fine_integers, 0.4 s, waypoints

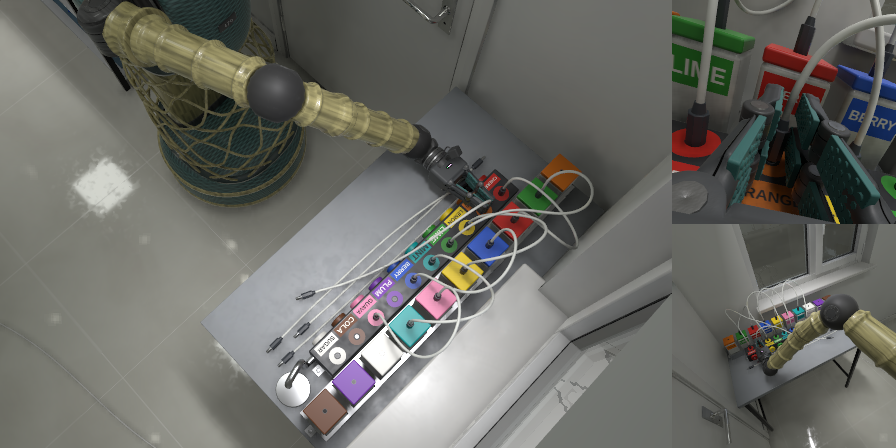R 978 85 103, 100 -6 1, -6 -100 0, 14. Base. Camera 1115 -548 1630, -23 22 -95, 74 67 -2
97797,8536,10333,21816,-649,21979,1403,0,0,0

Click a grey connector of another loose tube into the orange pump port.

97797,8536,8533,22115,-610,21637,6,-49,3,2
